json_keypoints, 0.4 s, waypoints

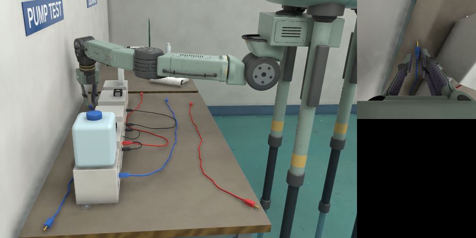R 872 -289 38, 4 -16 -99, -85 -53 5, 20. Base. Camera 458 1096 512, 2 -93 -36, -100 -3 2
{"arm": {"points": [867.4, -269.6, 156.7, 889.0, -278.7, 37.4, 854.8, -299.8, 39.6]}, "base": [0.0, 0.0, 0.000]}

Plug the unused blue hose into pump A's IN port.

{"arm": {"points": [867.9, -268.6, 140.5, 889.6, -277.7, 21.1, 855.5, -299.0, 23.3]}}
